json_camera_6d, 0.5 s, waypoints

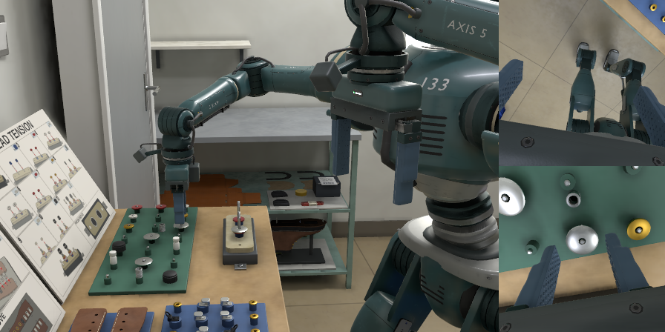R -153 106 1244, 1 96 29, -4 -29 96, 46. L 146 15 681, 1 95 30, -44 -26 86, 110. Base. Camera 518, -1 -96 -30
{"right": {"position": [-0.153, 0.106, 1.244], "rotation": [-0.999, 0.023, -0.036, -0.041, -0.290, 0.956], "gripper": 0.046}, "left": {"position": [0.146, 0.015, 0.681], "rotation": [-0.898, 0.139, -0.417, -0.439, -0.263, 0.859], "gripper": 0.110}, "base": [0.000, 0.000, 0.000]}

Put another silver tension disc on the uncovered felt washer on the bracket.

{"right": {"position": [-0.153, 0.123, 1.249], "rotation": [-0.999, 0.018, -0.037, -0.041, -0.290, 0.956], "gripper": 0.046}, "left": {"position": [0.146, 0.015, 0.681], "rotation": [-0.899, 0.139, -0.416, -0.439, -0.263, 0.859], "gripper": 0.110}, "base": [0.000, 0.000, 0.000]}
